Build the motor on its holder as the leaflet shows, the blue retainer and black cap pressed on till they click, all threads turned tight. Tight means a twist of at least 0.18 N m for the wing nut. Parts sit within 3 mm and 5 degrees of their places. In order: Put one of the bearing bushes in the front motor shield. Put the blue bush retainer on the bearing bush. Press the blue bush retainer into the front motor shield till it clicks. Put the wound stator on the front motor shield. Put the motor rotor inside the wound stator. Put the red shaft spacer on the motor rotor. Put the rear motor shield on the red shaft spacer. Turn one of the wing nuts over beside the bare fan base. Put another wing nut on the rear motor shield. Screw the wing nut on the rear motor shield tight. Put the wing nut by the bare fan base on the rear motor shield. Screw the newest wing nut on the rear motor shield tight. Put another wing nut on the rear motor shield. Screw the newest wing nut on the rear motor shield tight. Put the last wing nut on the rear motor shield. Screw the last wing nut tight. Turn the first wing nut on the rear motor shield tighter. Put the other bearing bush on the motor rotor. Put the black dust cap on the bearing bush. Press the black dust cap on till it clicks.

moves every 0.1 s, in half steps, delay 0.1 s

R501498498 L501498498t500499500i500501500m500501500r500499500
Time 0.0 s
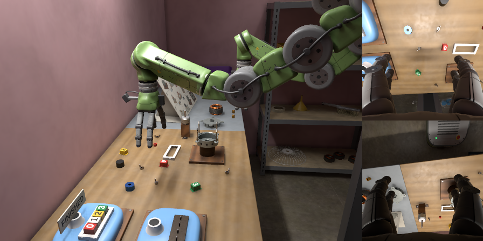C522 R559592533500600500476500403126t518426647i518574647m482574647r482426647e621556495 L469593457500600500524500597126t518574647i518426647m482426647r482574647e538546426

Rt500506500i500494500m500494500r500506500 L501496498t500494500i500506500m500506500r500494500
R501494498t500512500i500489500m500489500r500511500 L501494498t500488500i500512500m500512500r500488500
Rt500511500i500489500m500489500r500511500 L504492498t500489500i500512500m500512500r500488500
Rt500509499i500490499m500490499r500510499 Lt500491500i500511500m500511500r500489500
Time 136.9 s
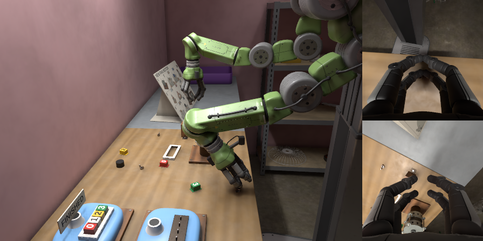C522 R508596565500600500594500535019t519483646i518518646m482518647r482482647e579544537 L543630441560580494490501401000t518507646i518494647m482496647r482508647e576553431

hold
Lr500495498
Lt500497499m500504498
L499500494499498502500i500504498
Re499502502 L498502490r500496498e494494501
L498504493t500497498r500496498
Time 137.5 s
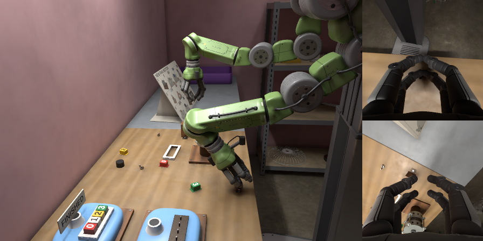C522 R508596565500600500594500535019t519483646i518518646m482518647r482482647e579544537 L543630440560580494490500401000t518507647i518494647m482495647r482508646e577553431

L500504497
L501506498
L501504498
L504502498
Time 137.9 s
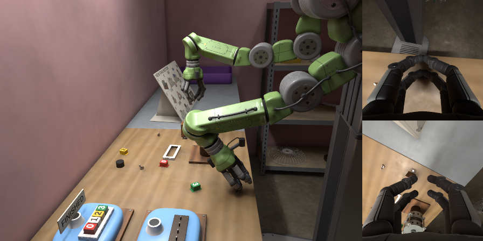C522 R508596565500600500594500535019t519483646i518518646m482518647r482482647e579544537 L543631439560580494490500400000t518507646i518494646m482495647r482508646e576552431

L507502498
L508502499m500504498
L508502499r500496498
L510500498t500498499m500505498
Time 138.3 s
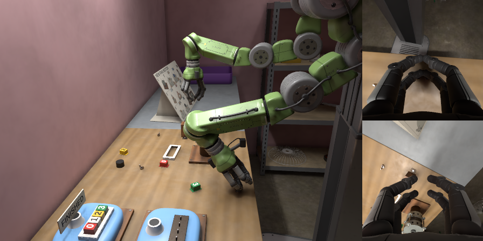C522 R508596565500600500594500535019t519483646i518518646m482518647r482482647e579544537 L544631439560580494490500400000t518507646i518494646m482495646r482508646e577553431

L510500498i500503498
L510502498m500503498
L508502499
L508500499
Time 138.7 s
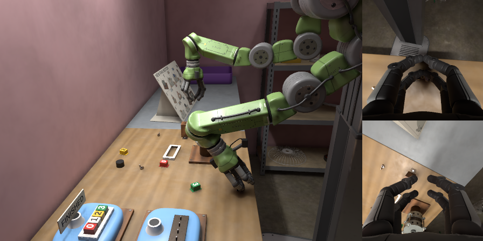C522 R508596565500600500594500535019t519483646i518518646m482518647r482482647e579544537 L545631439560580494490500400000t518507646i518494646m482495646r482508646e579553430

L508500499r500497499
L511500499
L511500499
L510498498
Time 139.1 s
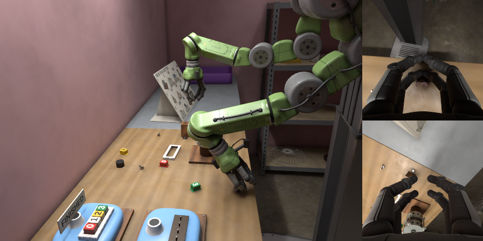C522 R508596565500600500594500535019t519483646i518518646m482518647r482482647e579544537 L546632439560580494490500400000t518507646i518494646m482495646r482508646e580553430

L510496498
L508492499500500497500
L506486499498500496500
L500480500499500494500t500502500i500499500m500499500r500501500
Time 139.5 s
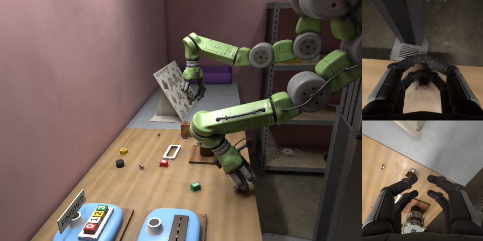C522 R508596565500600500594500535019t519483646i518518646m482518647r482482647e579544537 L548631439560580494490500400000t518507646i518494646m482495646r482508646e581552430

L494476501499500492500t500511501i500488501m500488501r500511501
L489474501499500492500t500518500i500481501m500480501r500518501
L486476501499500492500
L490484500498500493500
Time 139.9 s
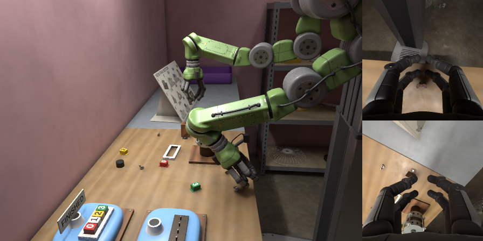C522 R508596565500600500594500535019t519483646i518518646m482518647r482482647e579544537 L547626439564576494490500400016t518517647i518485647m482486647r482516647e578549431

Lr500503500
Li500499500m500499500
Lt500499501
L502500501
